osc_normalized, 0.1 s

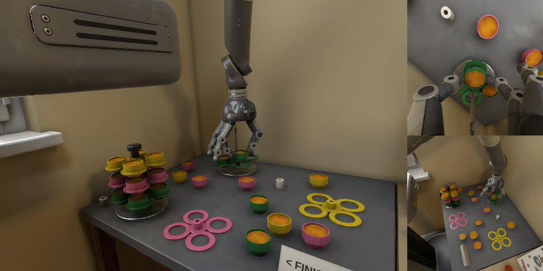R 628 116 90, 0 0 -100, -76 65 0, 42, tips 0 -34 176, 30 95 176, 0 31 178, -30 100 174. Camera -59 -277 324, 76 61 -22, 61 -79 -8

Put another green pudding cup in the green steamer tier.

[-0.005, -0.002, -0.019, -0.004, -0.025, 0.000, 0.64, 0.000, 0.000, 0.000, 0.000, 0.000, 0.000, 0.000, 0.000, 0.000, 0.000, 0.000, 0.000]
